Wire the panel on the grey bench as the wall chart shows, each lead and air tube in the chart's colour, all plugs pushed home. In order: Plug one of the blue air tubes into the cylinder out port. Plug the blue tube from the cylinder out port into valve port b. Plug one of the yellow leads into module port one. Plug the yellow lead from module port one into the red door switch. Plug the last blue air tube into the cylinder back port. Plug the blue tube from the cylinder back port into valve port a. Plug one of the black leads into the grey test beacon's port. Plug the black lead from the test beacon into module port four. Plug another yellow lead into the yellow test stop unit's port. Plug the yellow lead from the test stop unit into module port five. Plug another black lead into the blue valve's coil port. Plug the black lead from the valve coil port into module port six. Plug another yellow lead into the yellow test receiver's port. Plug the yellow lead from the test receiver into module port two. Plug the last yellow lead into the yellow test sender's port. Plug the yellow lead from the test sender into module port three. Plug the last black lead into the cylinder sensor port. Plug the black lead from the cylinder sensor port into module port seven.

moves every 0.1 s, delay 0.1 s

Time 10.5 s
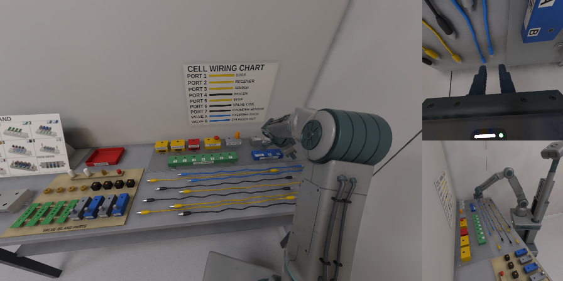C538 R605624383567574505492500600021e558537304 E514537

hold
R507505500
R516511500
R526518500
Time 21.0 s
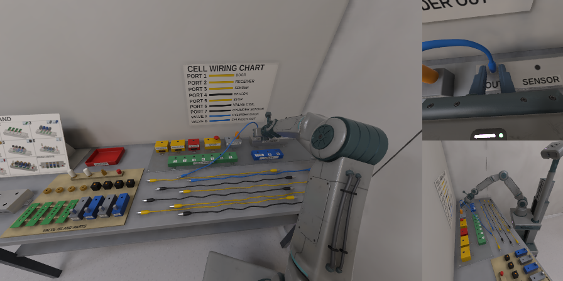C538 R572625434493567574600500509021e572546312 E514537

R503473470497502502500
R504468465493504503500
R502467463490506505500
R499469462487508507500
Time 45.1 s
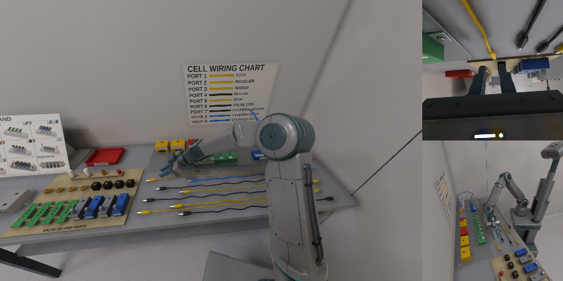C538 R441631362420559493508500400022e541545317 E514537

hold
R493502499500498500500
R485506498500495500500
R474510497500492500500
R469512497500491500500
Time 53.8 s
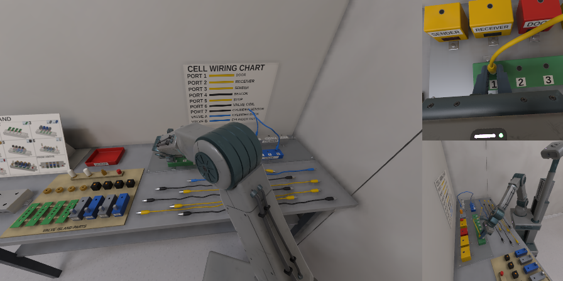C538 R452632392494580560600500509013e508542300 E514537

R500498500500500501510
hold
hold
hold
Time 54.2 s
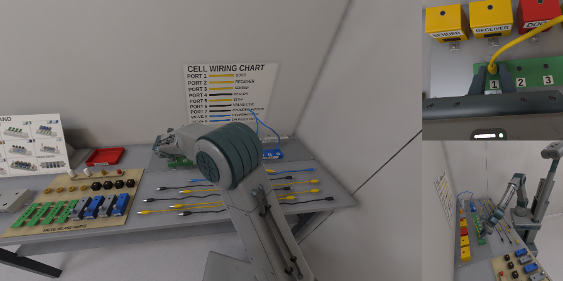C538 R452631392494580560600501509023e508542300 E514537

R500498498
R501493494
R501484488500500499500
R502475481499499499500
R503466474497498498500
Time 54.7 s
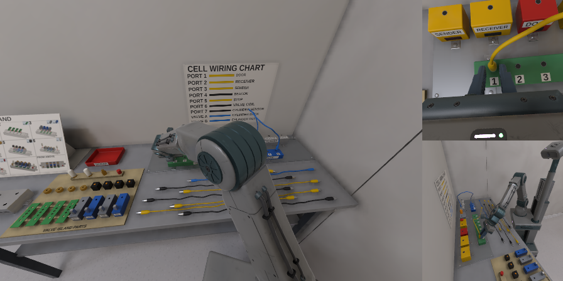C538 R452628390494580560600500509023e509540298 E514537

R504460470494496496500
R506460470492493493500
R511465473490490491500
R520475479488489490500
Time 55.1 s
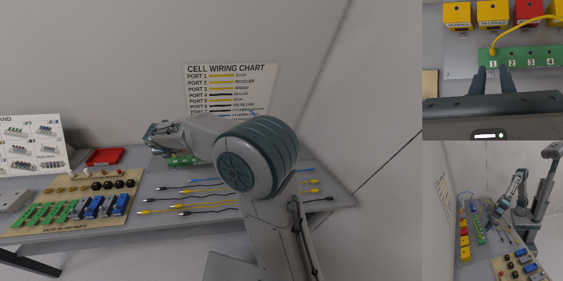C538 R454613378495584554599496515023e517533290 E514537

R530485486487488489500
R540495494487488489500
R549502499487488489500
R553506502487489489500
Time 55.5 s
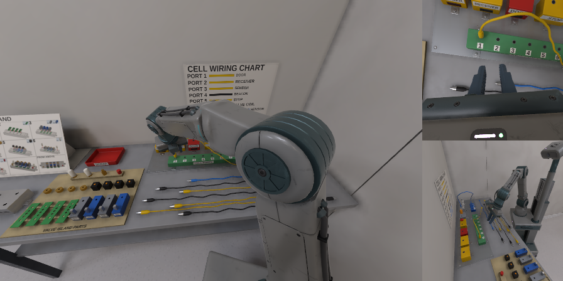C538 R465606372500592539593486533023e525530288 E514537

R553507503488489489500
R553508503488488489500
R554508502487488489500
R554507502487488489500
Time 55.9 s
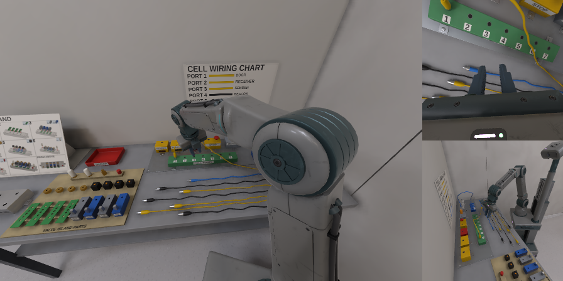C538 R487608373510597523584479551023e531530290 E514537

R554507503488489488500
R554507503488489488500
R553508502488488489500
R553509502487488489500
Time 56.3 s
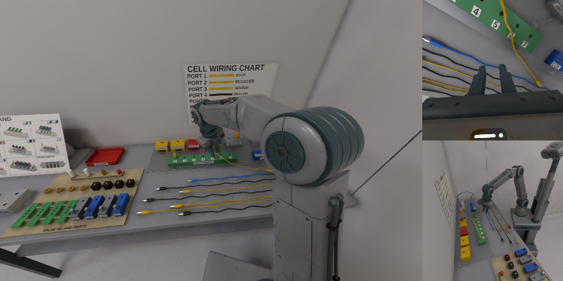C538 R509611374522597509570478568023e535531293 E514537

R553510502487488489500
R552512503488489489500
R552513502488488489500
R552513502488488489500
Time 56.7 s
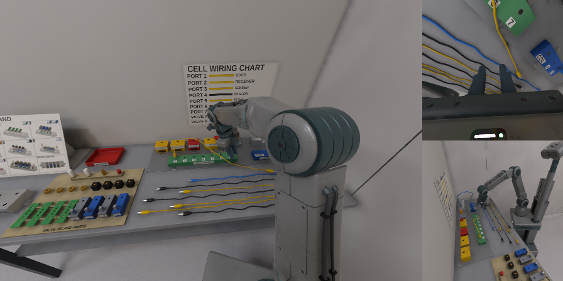C538 R530616375536593497554482582023e538533298 E514537

R552514503488488489500
R550514503488489489500
R549515502488489489500
R543517502490490489500
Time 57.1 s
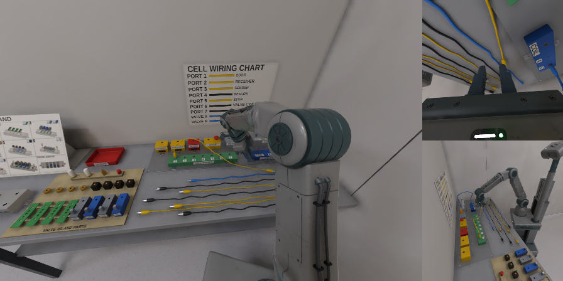C538 R552621376551585488537491592023e541536304 E514537

R535518502492491491500
R522517501494493493500
R512514501496496496500
R505510500498498498500
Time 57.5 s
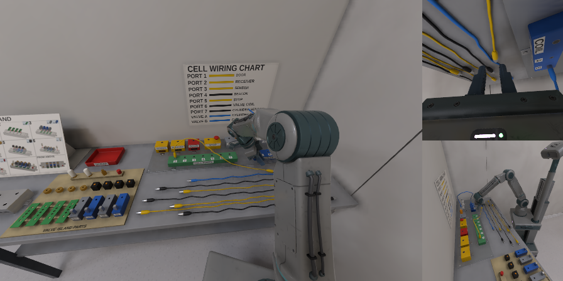C538 R566629376563576485524499597023e543539310 E514537

hold
hold
hold
hold
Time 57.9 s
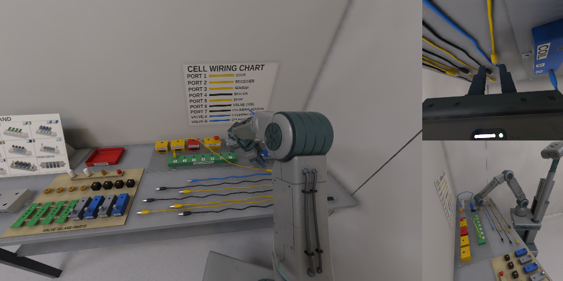C538 R568631376565575485523500597023e543541312 E514537

R508504499
R517508498500500499500
R527514497
R529518497
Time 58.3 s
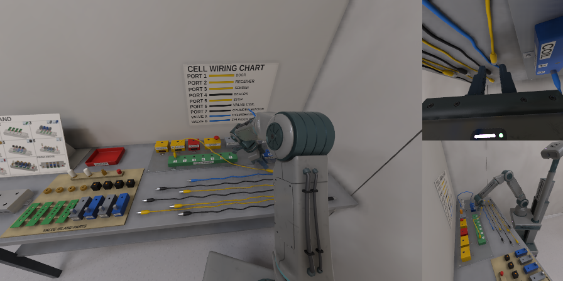C538 R572633376565574485523500597023e544541312 E514537

R522517497500499500500
R511513499
R503509500
R501506501
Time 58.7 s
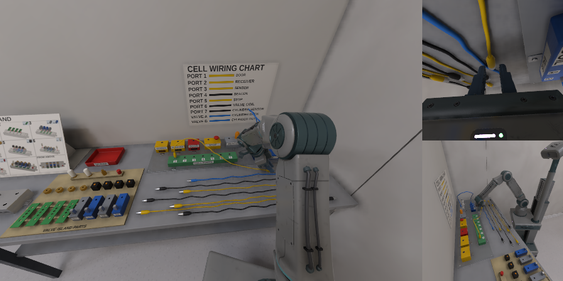C538 R580640375565574485522500598023e547542314 E514537

R501502502
R501500504
R501500504
R501501504
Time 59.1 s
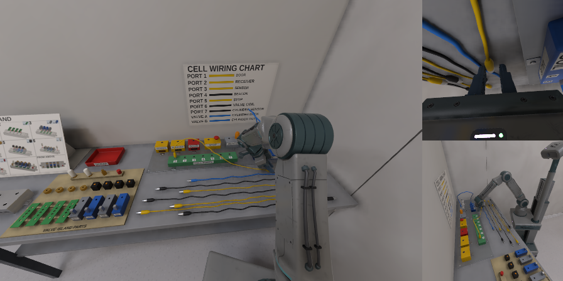C538 R580641376565574485522500598023e547543315 E514537

R500503503
R500505501
R500504500
hold
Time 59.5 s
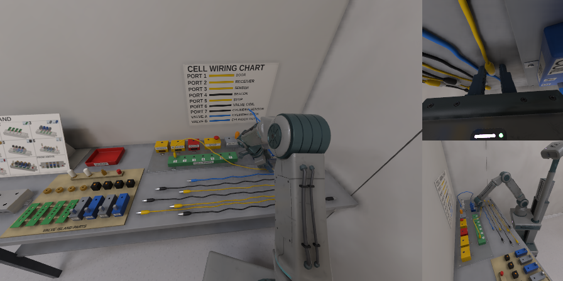C538 R580642377565574485522500598023e547544316 E514537

hold
R500500500500500500477
hold
hold
hold
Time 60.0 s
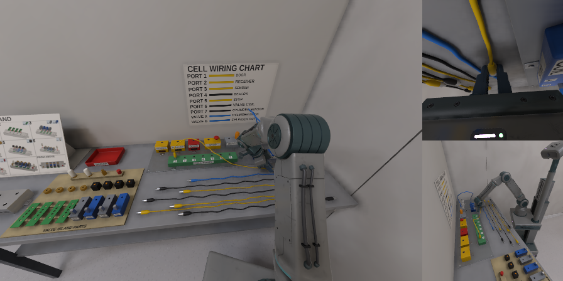C538 R580642377565574485522500598013e547544316 E514537

R500497500
R500492500501501501500
R497484500503502502500
R491477500505504504500
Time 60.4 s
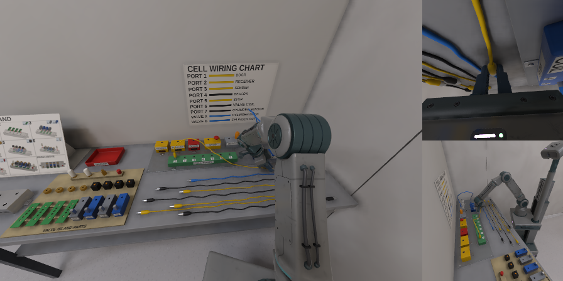C538 R580641377565575485522500597013e547544315 E514537

R482473501507506507500
R474471502509507509500
R466472502511508510500
R461474503512510511500
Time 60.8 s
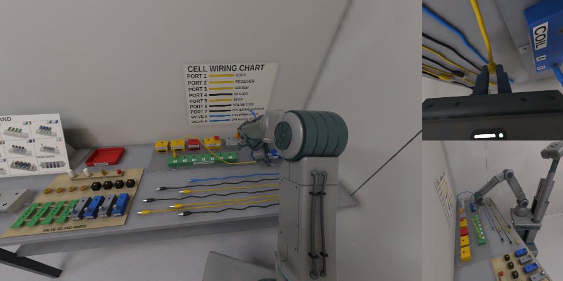C538 R573631377557581488530493595013e547538308 E514537

R458476503512510511500
R458477503512510511500
R457477503512509511500
R457477503512510511500
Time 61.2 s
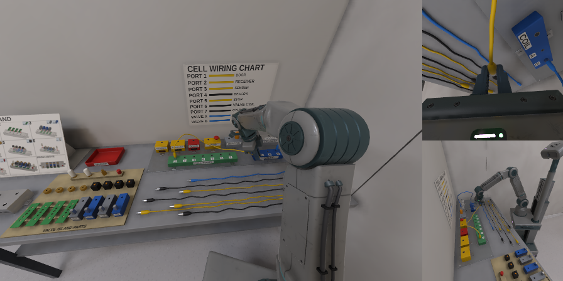C538 R557620378543590496544482588013e545534300 E514537

R456479503512510511500
R455480503512510512500
R455480504513509512500
R455480504513509511500
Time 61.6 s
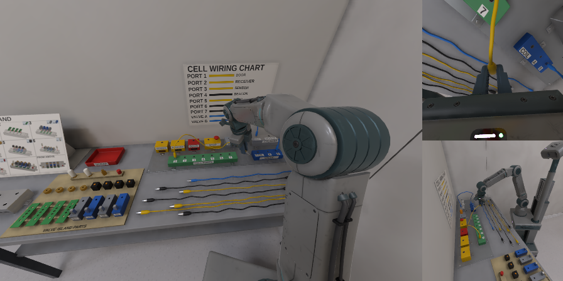C538 R539611380529595507559476577013e542530294 E514537

R455480503512510511500
R455480503512510511500
R455481504513510511500
R455482505513509511500
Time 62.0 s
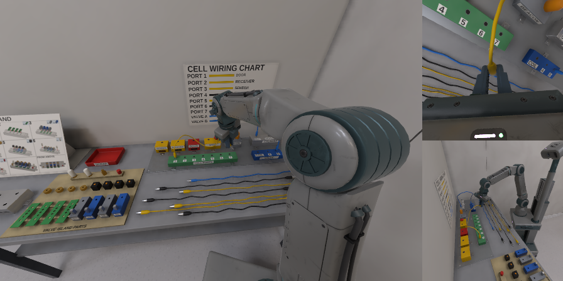C538 R520603381516596521573474563013e540528288 E514537

R456486509513509512500
R458490514512510512500
R459495520512510511500
R459499525512510511500
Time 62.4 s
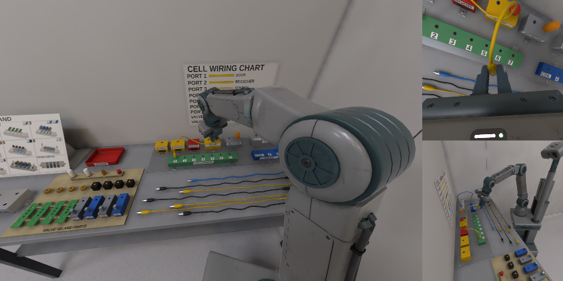C538 R502597385505593537585476547013e537527285 E514537

R460503528513509511500
R462504529513509511500
R466506530513509511500
R471509532513510511500
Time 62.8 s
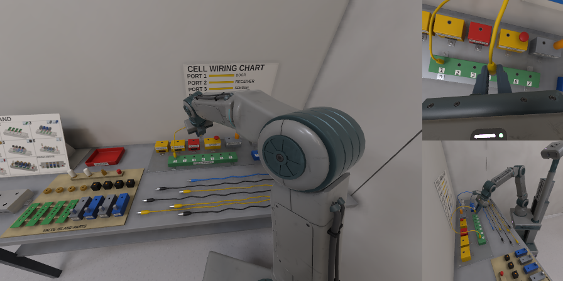C538 R485598396498585552594484531013e531530291 E514537

R479515535513510511500
R486521537513509510500
R493526538511507508500
R496528537509506506500
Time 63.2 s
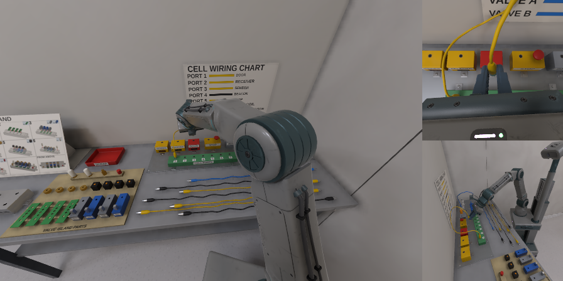C538 R476603410494574567599494515013e524535298 E514537

R498528533506504504500
R499526526504502502500
R501520518
R501514510
